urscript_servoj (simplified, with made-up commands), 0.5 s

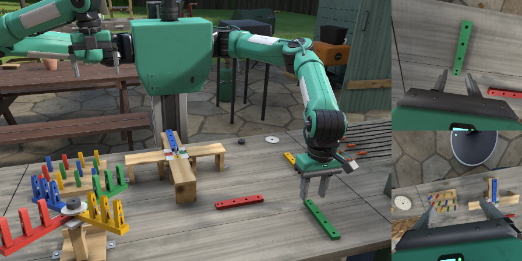R joints 118 66 -83 129 -60 107 -113, 383 -290 321, 0 1 -100, 0 100 1, 110. L joints 93 20 -115 46 -71 76 -160, 796 255 47, 0 0 -100, -4 -100 0, 44. Torso joints 569. Base. Camera 1353 -203 566, -87 21 -44, 24 97 -1
right: servoj([2.0512, 1.1595, -1.4557, 2.2463, -1.0553, 1.8596, -1.9645])
right: rq_move(0)
left: servoj([1.6316, 0.3564, -2.0078, 0.7964, -1.2346, 1.3184, -2.7952])
left: rq_move(152)
set_torso([0.569])
set_base([0.000, 0.000, 0.0000])

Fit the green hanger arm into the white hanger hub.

right: servoj([2.0551, 1.1575, -1.4533, 2.2421, -1.0505, 1.8637, -1.9642])
left: servoj([1.5986, 0.3375, -2.0372, 0.7695, -1.2266, 1.2792, -2.8211])
left: rq_move(175)
set_torso([0.567])
set_base([0.000, 0.000, -0.0005])
